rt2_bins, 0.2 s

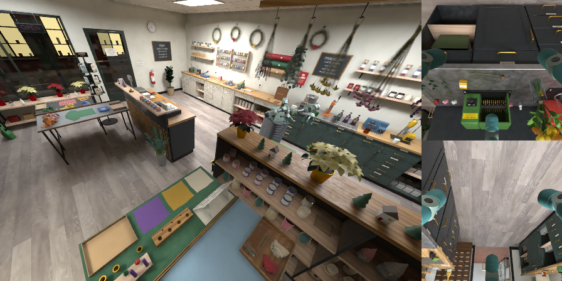R 418 -124 234, 34 29 -89, -22 95 23, 110, tips 0 -63 147, 55 32 147, -54 32 147. L 577 45 321, 23 -36 -91, 49 85 -21, 110, tips 0 63 147, 54 -31 147, -54 -31 147. Base. Camera 2043 -1797 1268, -77 21 -60, 21 98 6

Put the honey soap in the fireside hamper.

0 128 128 128 128 128 128 58 128 128 128 128 128 128 128 128 128 128 128 128 128 128 128 58 128 128 128 128 128 128 128 128 128 168 135 102
